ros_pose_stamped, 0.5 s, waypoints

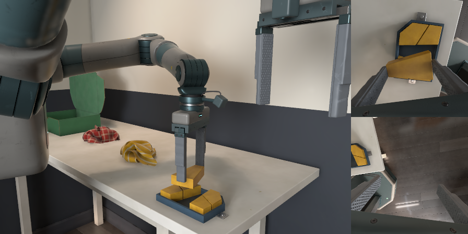R 470 -405 1104, 0 0 -100, 0 -100 0, 128. L 475 -75 881, 0 1 -100, -84 -55 0, 98. Base. Camera 101 -718 1164, 45 88 -18, 89 -46 -1
right_pose: {position: {x: 0.4696, y: -0.4050, z: 1.1039}, orientation: {x: -1.000, y: 0.000, z: 0.001, w: 0.001}}
right_gripper: {position: 0.1280}
left_pose: {position: {x: 0.4754, y: -0.0751, z: 0.8814}, orientation: {x: -0.879, y: 0.477, z: 0.004, w: 0.004}}
left_gripper: {position: 0.0985}
base: {forward: 0.0000, left: 0.0000, turn_left: 0.000}

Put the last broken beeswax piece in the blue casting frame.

right_pose: {position: {x: 0.4695, y: -0.4040, z: 1.1041}, orientation: {x: -1.000, y: 0.000, z: 0.001, w: 0.001}}
left_pose: {position: {x: 0.4651, y: -0.1029, z: 0.8664}, orientation: {x: -0.810, y: 0.586, z: 0.003, w: -0.001}}
left_gripper: {position: 0.0924}
base: {forward: 0.0000, left: -0.0001, turn_left: 0.000}
